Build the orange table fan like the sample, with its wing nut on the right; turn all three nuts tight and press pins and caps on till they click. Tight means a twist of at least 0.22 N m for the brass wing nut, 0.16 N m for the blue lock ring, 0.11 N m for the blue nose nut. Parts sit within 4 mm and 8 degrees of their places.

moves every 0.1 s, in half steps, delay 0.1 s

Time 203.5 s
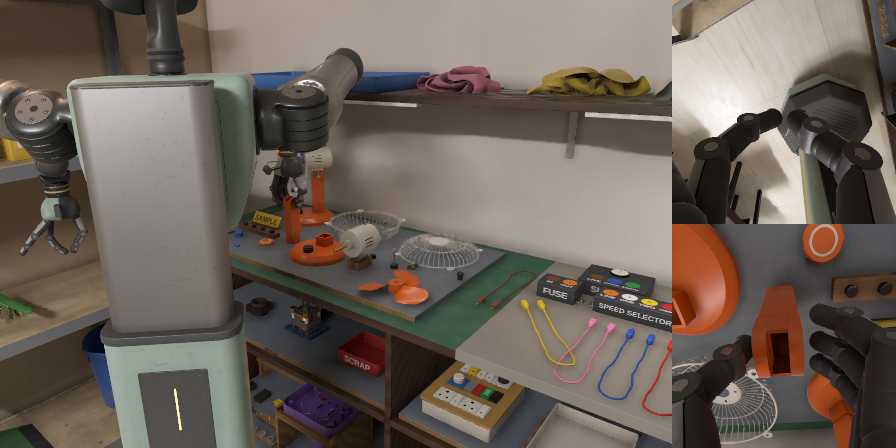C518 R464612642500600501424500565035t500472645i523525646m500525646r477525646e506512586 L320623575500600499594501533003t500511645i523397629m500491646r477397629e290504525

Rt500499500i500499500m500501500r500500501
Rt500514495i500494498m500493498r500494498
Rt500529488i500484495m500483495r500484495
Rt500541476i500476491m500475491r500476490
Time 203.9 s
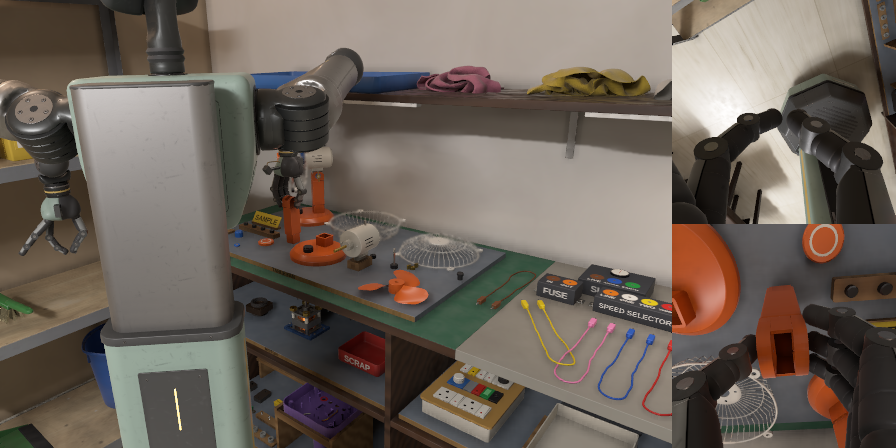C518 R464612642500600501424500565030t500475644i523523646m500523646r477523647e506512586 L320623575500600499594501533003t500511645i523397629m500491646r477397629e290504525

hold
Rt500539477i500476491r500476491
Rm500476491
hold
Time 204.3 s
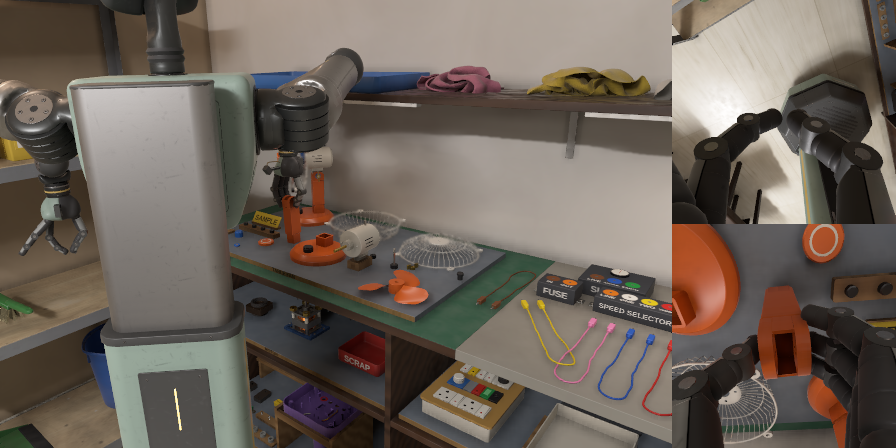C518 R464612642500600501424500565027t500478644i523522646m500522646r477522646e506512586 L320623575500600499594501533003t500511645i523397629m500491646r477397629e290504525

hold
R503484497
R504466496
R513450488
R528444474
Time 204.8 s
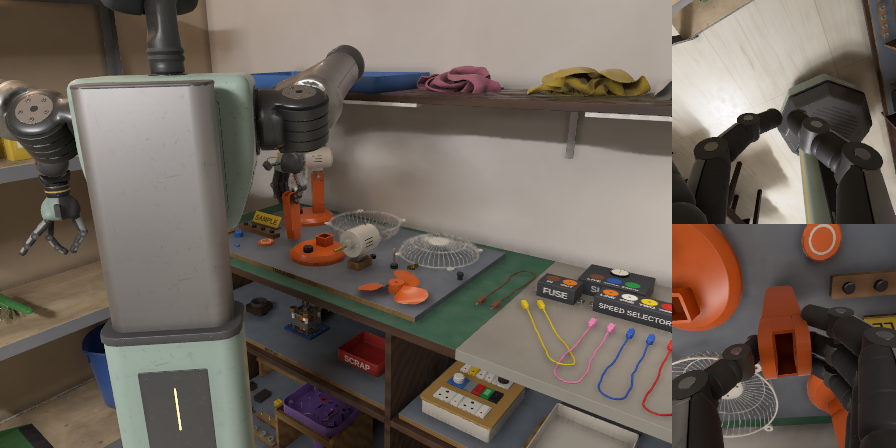C518 R465608641500600501424499565027t500478644i523522646m500522646r477522646e507510586 L320623575500600499594501533003t500511645i523397629m500491646r477397629e290504525

R553448454501502501500
R575462437501502504500e591474452
R585472427501500504500
R584476426501500504500
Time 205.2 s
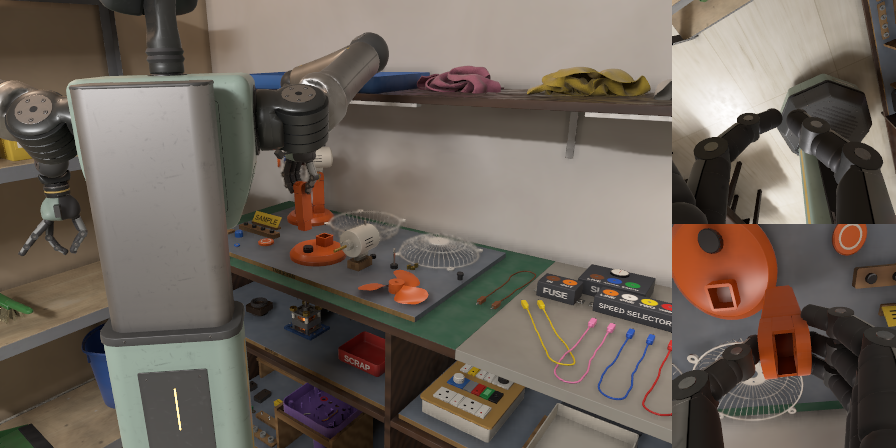C518 R479598629498600502424497565027t500478644i523522646m500522646r477522646e527503574 L320623575500600499594501533003t500511645i523397629m500491646r477397629e290504525

R572484431501500504500
R556494443503500503500
R533500467501500501500
Rt500538479m500475490
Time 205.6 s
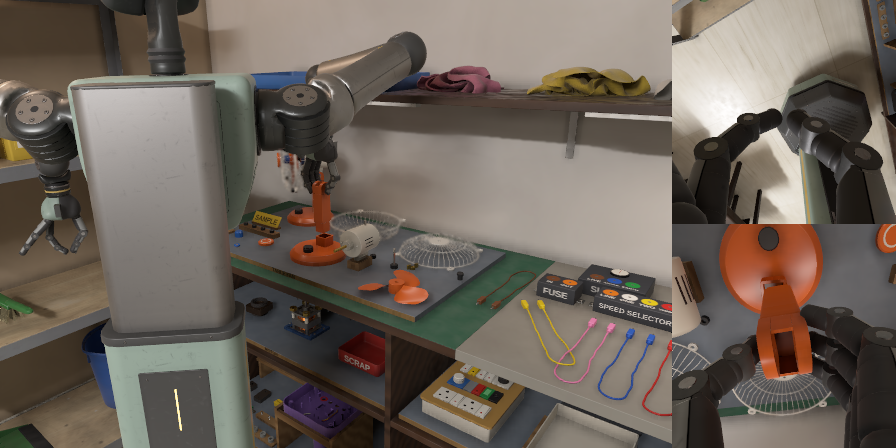C518 R490596618495600504424494565027t500478643i523521646m500523646r477521646e541504564 L320623575500600499594501533003t500511645i523397629m500491646r477397629e290504525

hold
hold
hold
hold
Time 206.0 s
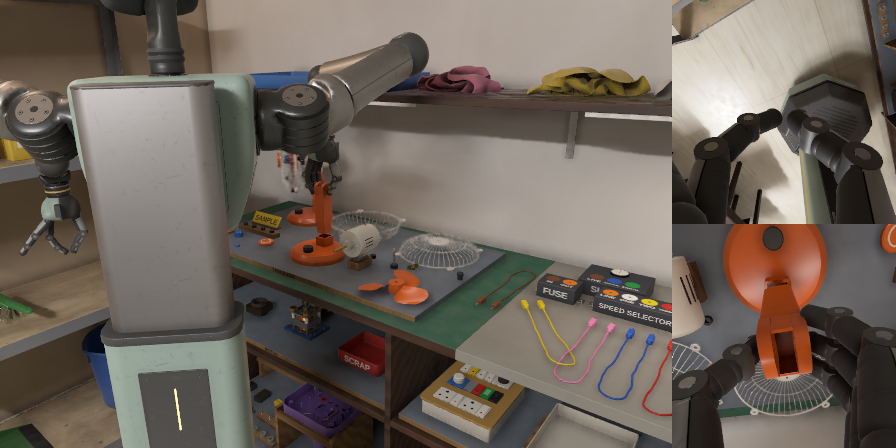C518 R491596618495600504424494565027t500478644i523521646m500523646r477521646e542505563 L320623575500600499594501533003t500511645i523397629m500491646r477397629e290504525

R502506496
R500516494501502501500
R500518497
R501512499
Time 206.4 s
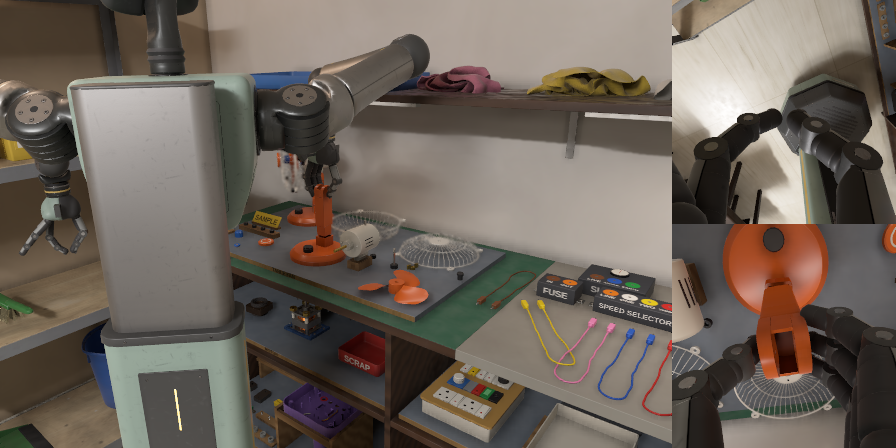C518 R490598617495600504425493566027t500478644i523521646m500523646r477521646e543506563 L320623575500600499594501533003t500511645i523397629m500491646r477397629e290504525

R502506496
R502506496
hold
hold
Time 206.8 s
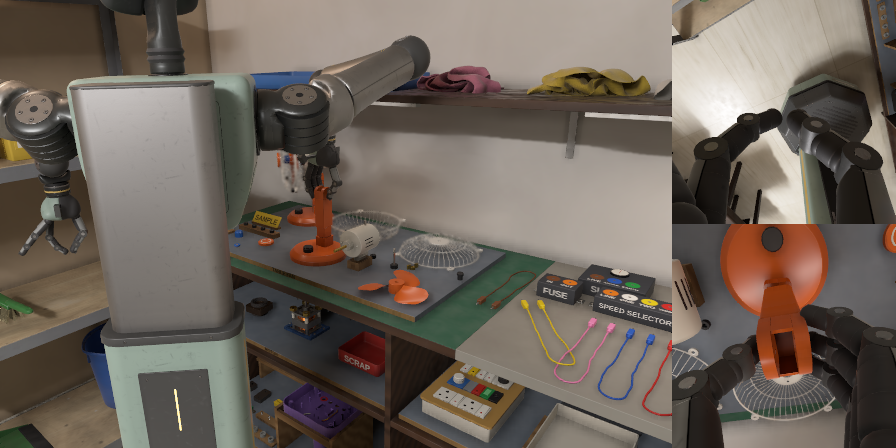C518 R491599617495600505425493566027t500478643i523521646m500523646r477521646e543506563 L320623575500600499594501533003t500511645i523397629m500491646r477397629e290504525

hold
R500502497
R502500496
R502494496e494492503
R502488496e494486500
R500486497e496492501
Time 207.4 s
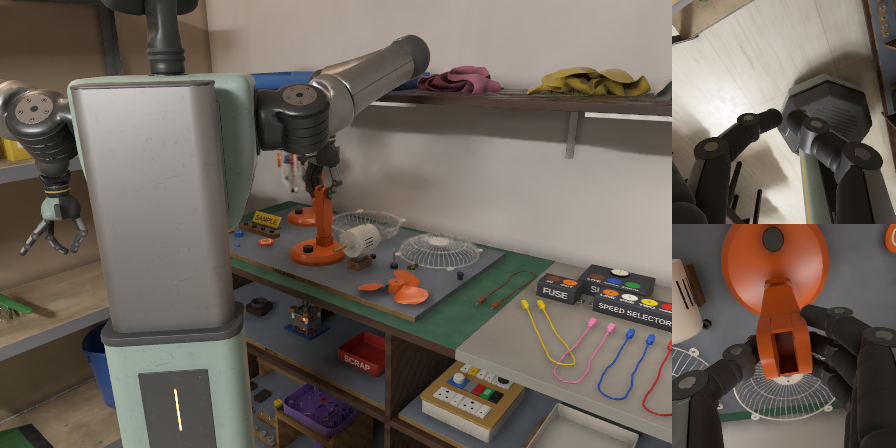C518 R491599617495600504425493566027t500478644i523521646m500523646r477521646e543506563 L320623575500600499594501533003t500511645i523397629m500491646r477397629e290504525

R500490497
hold
R501496499
hold
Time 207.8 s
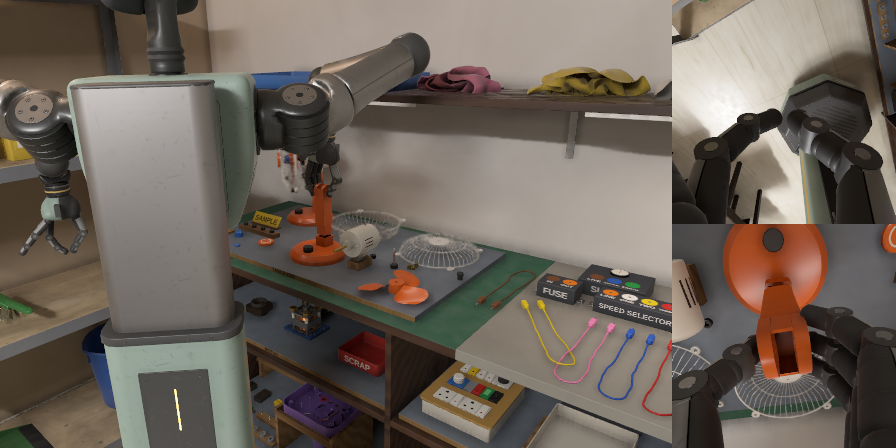C518 R491597617495600504425493566027t500478644i523521646m500523646r477521646e543505562 L320623575500600499594501533003t500511645i523397629m500491646r477397629e290504525

Rt500537480m500474490
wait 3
R499500499
hold
R500498497
hold
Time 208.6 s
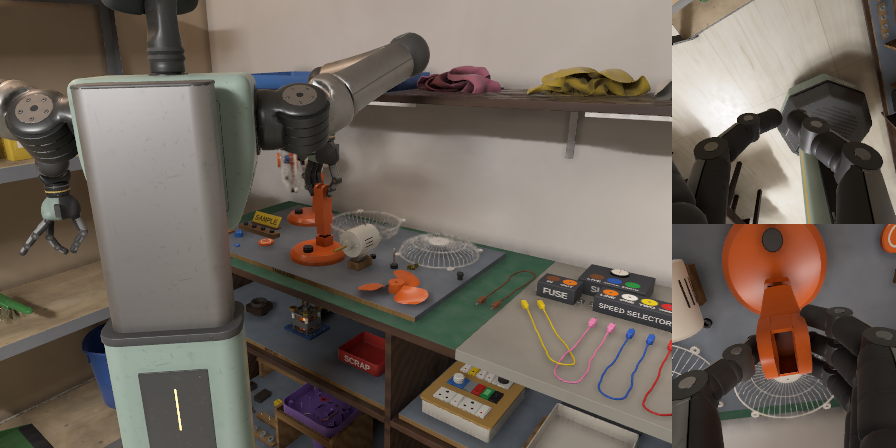C518 R490597617495600504425493566027t500478644i523521646m500522646r477521646e543505563 L320623575500600499594501533003t500511645i523397629m500491646r477397629e290504525

hold
R501506499500502500500
R503512500499506499500
R501512499
R501508499
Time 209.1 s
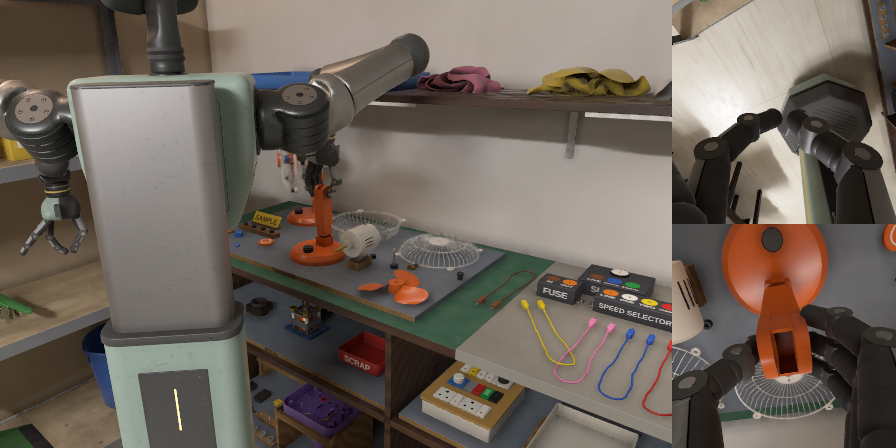C518 R491599617496600504427494568027t500478644i523521646m500522646r477521646e542506564 L320623575500600499594501533003t500511645i523397629m500491646r477397629e290504525

R500506497
hold
R500500497
hold
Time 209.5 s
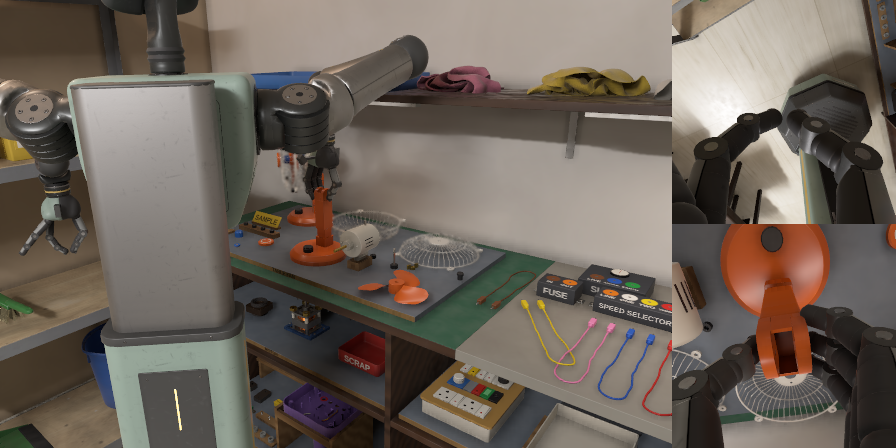C518 R490600617496600504427494568027t500478644i523521646m500522646r477521646e542506564 L320623575500600499594501533003t500511645i523397629m500491646r477397629e290504525

hold
R501506499
R501514499
R501522499
R500526497
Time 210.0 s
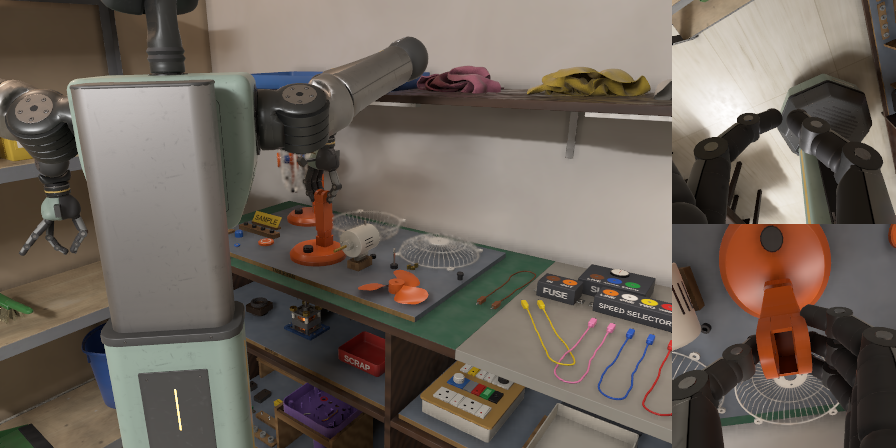C518 R491603617496600504427494568027t500478644i523521646m500522646r477521646e542507564 L320623575500600499594501533003t500511645i523397629m500491646r477397629e290504525

R502526496
R502520496t500535483i500478491m500475490r500479491
R502520496t500529487i500481493m500478492r500482493
R503526497t500531485i500480492m500477491r500481492
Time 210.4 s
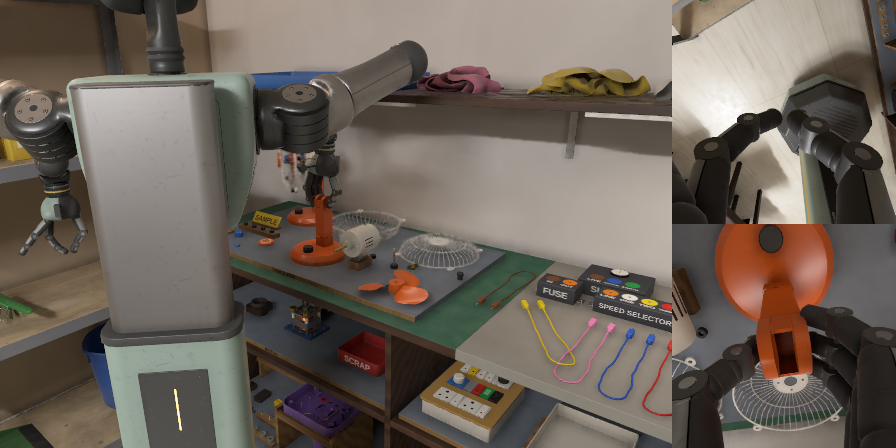C518 R490606617496600505427494568027t500478644i523521646m500522646r477520646e542509565 L320623575500600499594501533003t500511645i523397629m500491646r477397629e290504525

R503530497t500537479i500479492m500477492r500480492
R504532499t500539477i500478491m500477491r500478491
Ri500478492r500479492
hold
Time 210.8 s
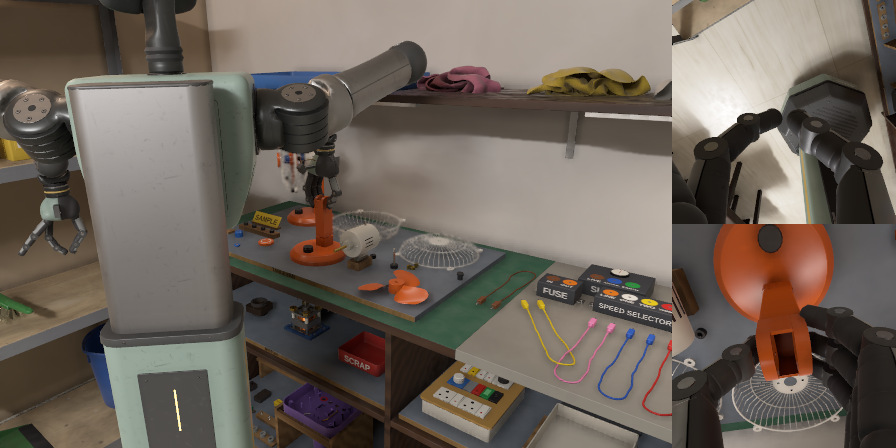C518 R490607617496600505427494568027t500478643i523521646m500522646r477520645e542510566 L320623575500600499594501533003t500511645i523397629m500491646r477397629e290504526

R503528497t500538479
R503528497499498499500
hold
R503524497
R503518497
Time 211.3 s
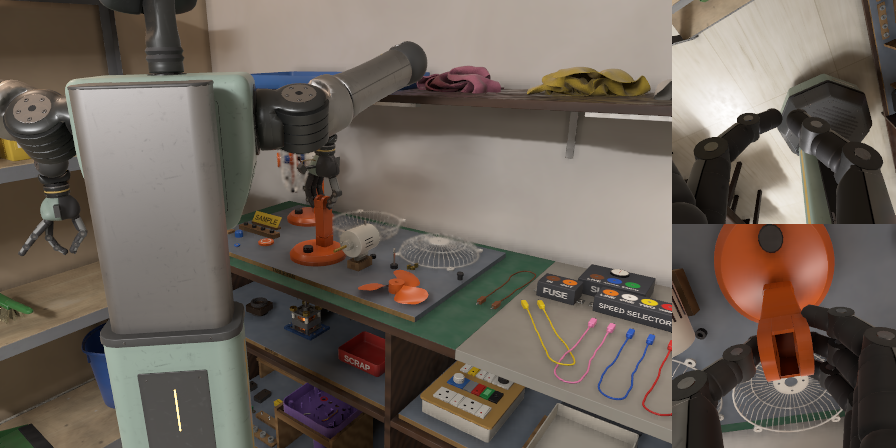C518 R491607617496600505427494568027t500479642i523522646m500523646r477517645e542510566 L320623575500600499594501533003t500511645i523397629m500491646r477397629e290504526

R503510497e494494503
R502502496
R500496497
R500494497
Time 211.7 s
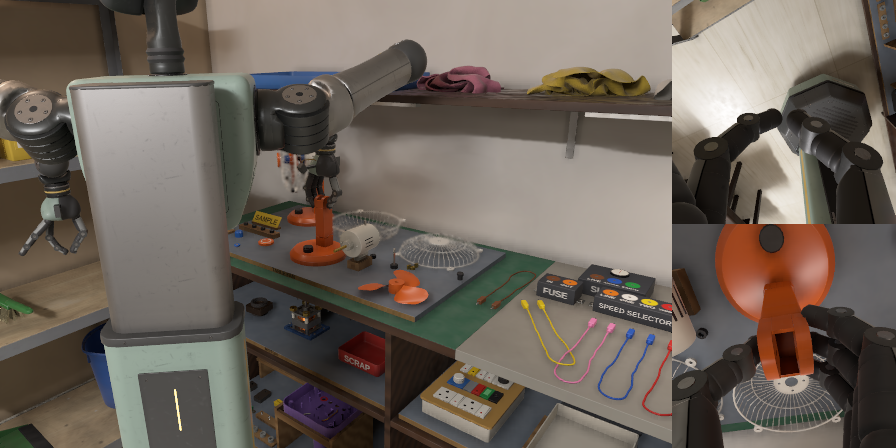C518 R491607617496600504427494568027t500479643i523522646m500523646r477517645e542508565 L320623575500600499594501533003t500511645i523397629m500491646r477397629e290504525

R500494497
hold
hold
Rt500520492i500488497m500487497r500491497
Rt500499500i500499500m500499500r500500501
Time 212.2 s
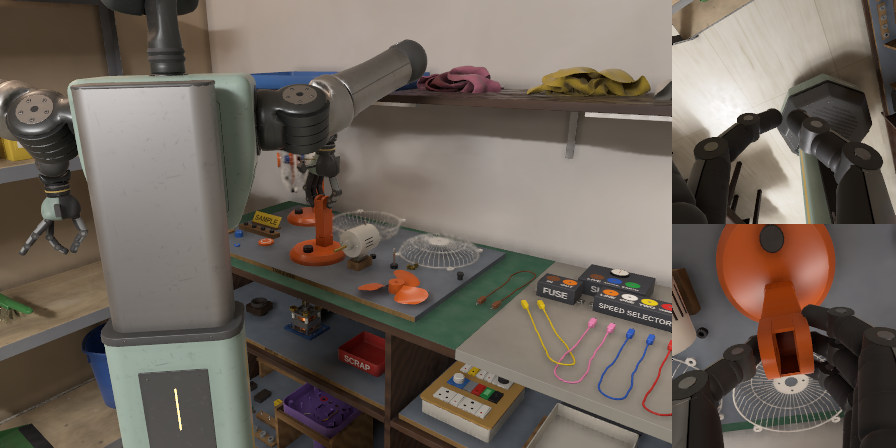C518 R491606617496600504427494568028t500478643i523522646m500524646r477517645e542508565 L320623575500600499594501533003t500511645i523397629m500491646r477397629e290504525

Ri500501500m500501500r500501500
Rt500499500
Rr500501499
Rt500500499i500500499m500500499
Rt500495500i500505500m500504500r500505500
Rt500489501i500510500m500509500r500514501
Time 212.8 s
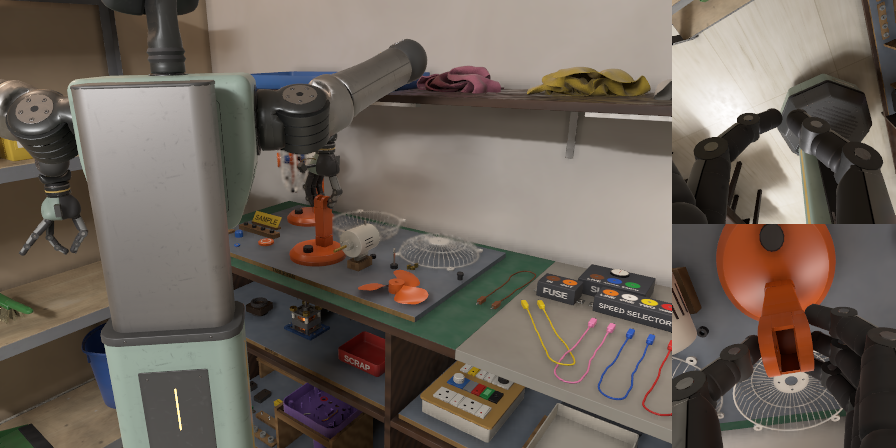C518 R491606617496600504427495568034t500476643i523525646m500527646r477520645e542508565 L320623575500600499594501533003t500511645i523397629m500491646r477397629e290504525

Rt500487501i500511500m500510500r500518500
Rt500491501i500507500m500506500r500518500
Ri500502500m500501500r500508500
Rr500500501
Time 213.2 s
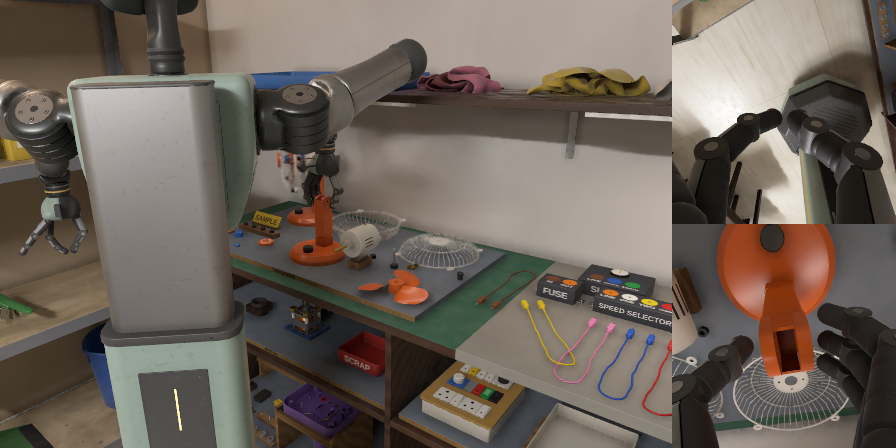C518 R491606617496600504427494568052t500465644i523534646m500535646r477538646e542508565 L320623575500600499594501533003t500511645i523397629m500491646r477397629e290504525

Rt500499501
hold
Rr500498500
hold
hold
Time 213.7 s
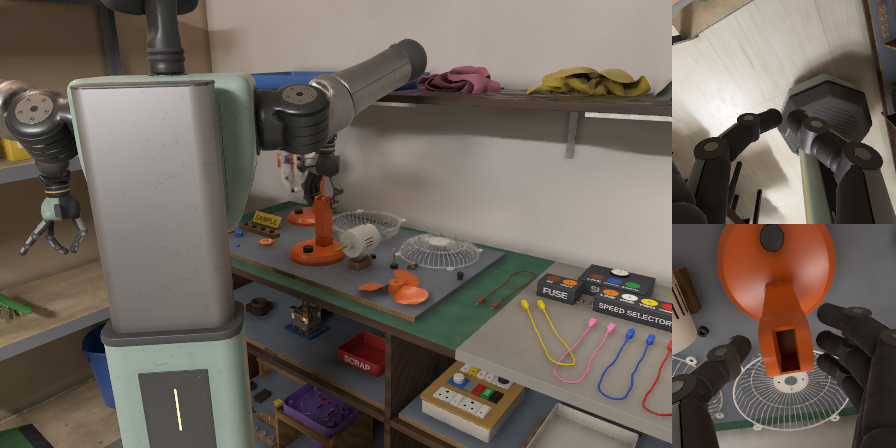C518 R491606617496600504427494568052t500464645i523534646m500534646r477534647e542508565 L320623575500600499594501533003t500511645i523397629m500491646r477397629e290504525

R500492497
R502480496
R503464497
R504456496
R502458496
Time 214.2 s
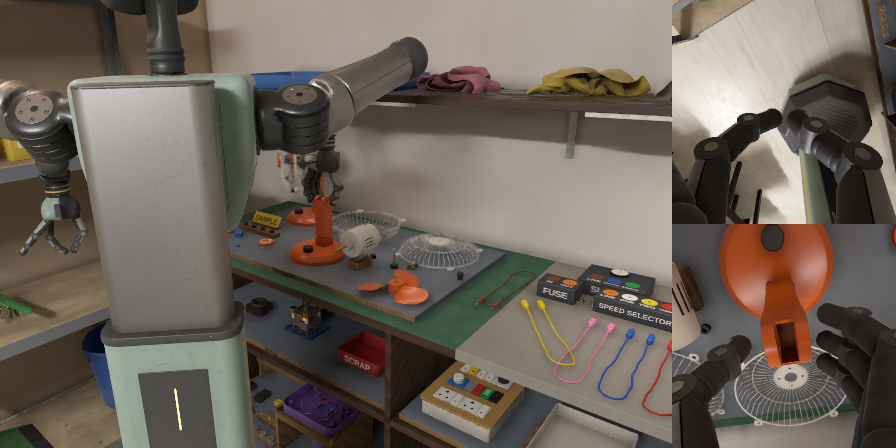C518 R491601617496600504427494568052t500464645i523534646m500534646r477534647e542506563 L320623575500600499594501533003t500511645i523397629m500491646r477397629e290504525

R502470496
R501484499
R501494499
hold
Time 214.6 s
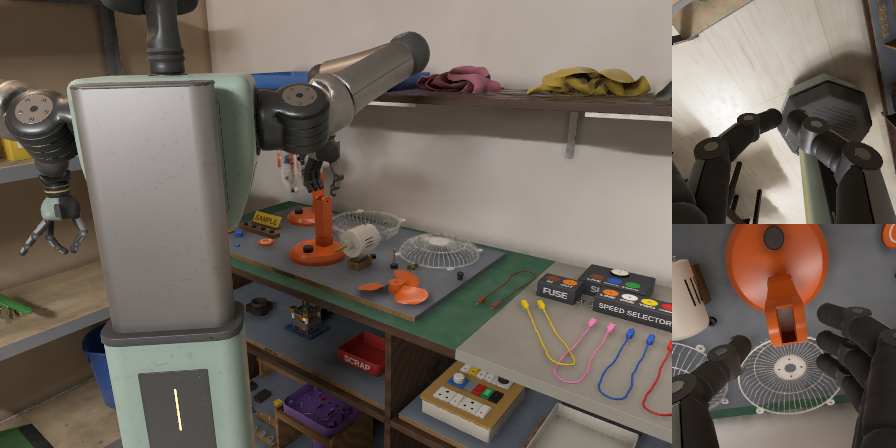C518 R491595617496600504427494568052t500464645i523534646m500534646r477534647e543504562 L320623575500600499594501533003t500511645i523397629m500491646r477397629e290504525

hold
Rt500498501i500504501m500502501r500503501
Rt500489503i500518502m500512503r500516501
Rt500477504i500539499m500526503r500545496
Rt500467501i500555489m500534500r500551492
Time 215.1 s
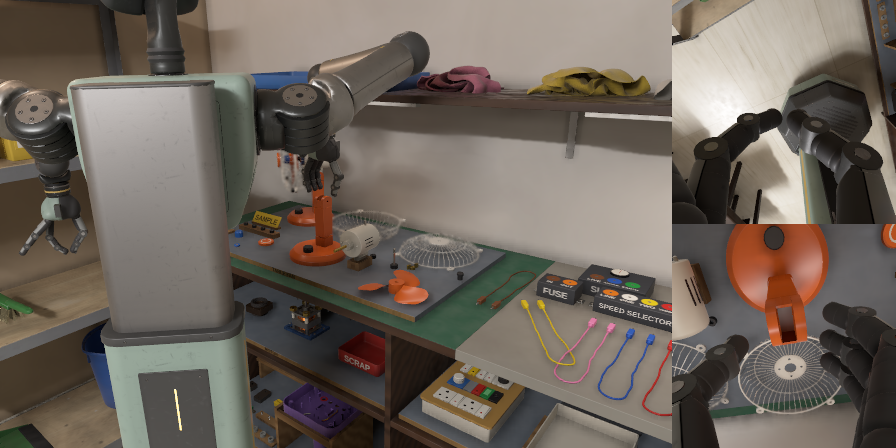C518 R491595617496600504427494568071t500456648i523550649m500544649r477550648e543504562 L320623575500600499594501533003t500511645i523397629m500491646r477397629e290504525

Rt500470497i500545487m500530497r500551483
Rt500479496i500529487r500528487
Ri500516489m500508498r500513491
Rt500494498i500510492r500507494
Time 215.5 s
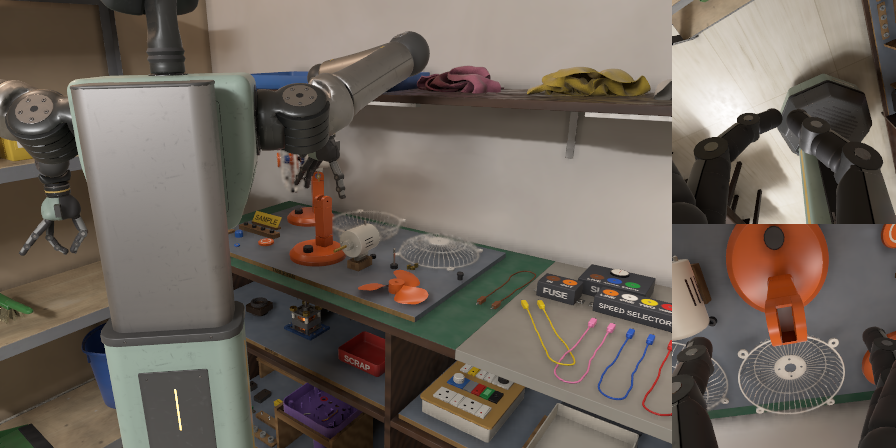C518 R491595617496600504427494568126t500429646i523595636m500573647r477597634e543504562 L320623575500600499594501533003t500511645i523397629m500491646r477397629e290504525

hold
R500494497r500504497 L500494497
R500482497i500504496r500504496e497480503 L500482497e501482504
R500466497r500504496e497462503 L500466497e503464506
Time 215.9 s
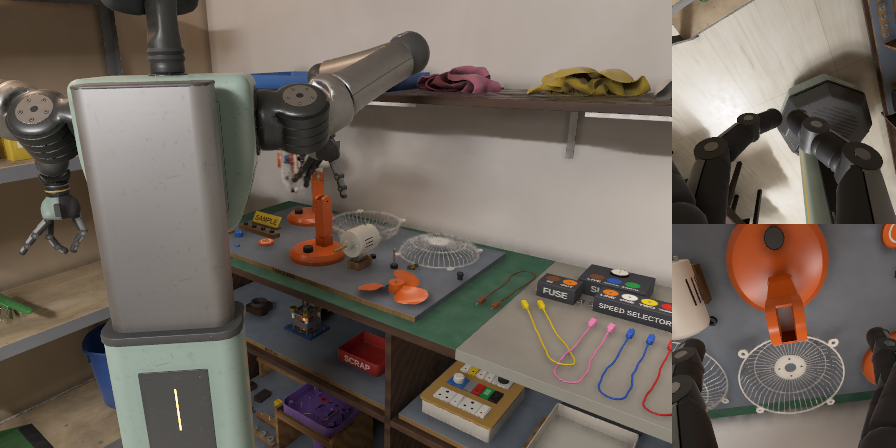C518 R491594617496600504427494568126t500425645i523600631m500574647r477600632e543503562 L320621575500600499594501533003t500511645i523397629m500491646r477397629e290503525

R501452499r500503497e497454503 L501452499e503454506
R503446497i500502498e497454500 L500446497e501452501
R501446499e497454500 L501448499e501454501
R500458497e497460503 L500456497e501460504
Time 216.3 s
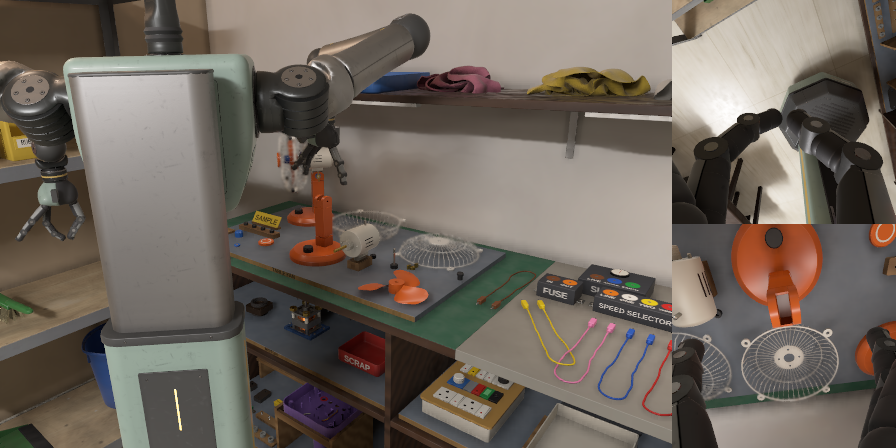C518 R491583617496600504427494568126t500424645i523599632m500574647r477603629e543492562 L320610575500600499594501533003t500511645i523397629m500491646r477397629e290493524

R500460497e497460503 L501460499e503460506
R501468499e498464504 L501466499e502462509
R501480499e497474506 L501480499e502472511
L500494497
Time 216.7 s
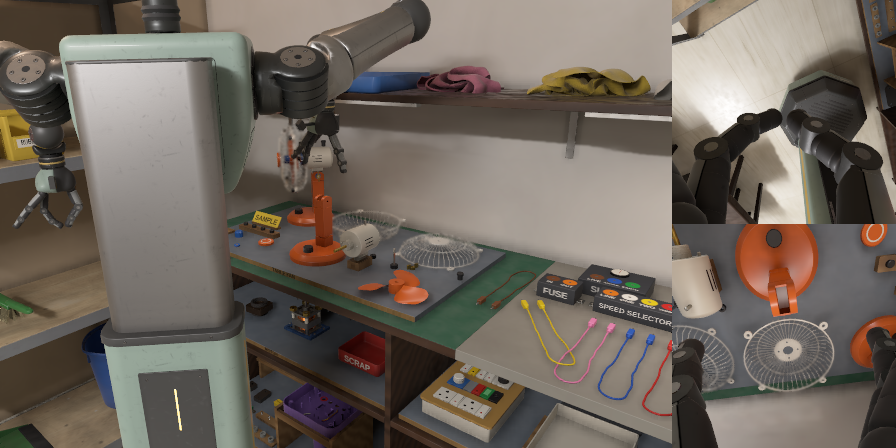C518 R491576617496600504427494568126t500424645i523599632m500574647r477603629e543485562 L320604575500600499594501533003t500511645i523397629m500491646r477397629e290485525

hold
hold
hold
hold
B496503494
